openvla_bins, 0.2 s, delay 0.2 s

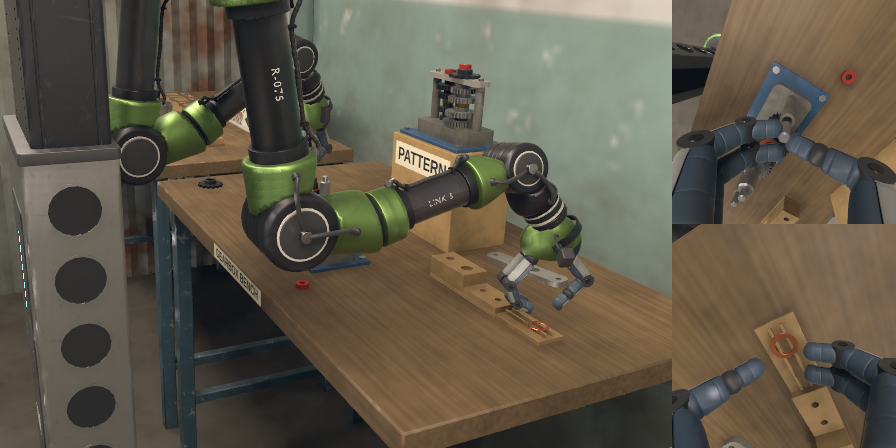R 315 131 1151, -4 95 32, -99 0 -12, 34, tips 0 -26 129, 12 25 130, -12 25 130. L -58 -105 1487, -9 97 24, 62 -13 78, 1, tips 0 10 129, 12 -10 131, -12 -6 130. Base. Camera 529, 3 -95 -32

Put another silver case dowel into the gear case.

128 128 128 128 128 128 69 128 128 128 128 128 128 128 128 128 128 129 128 128 128 128 0 128 128 128 128 128 128 128 128 128 128 128 128
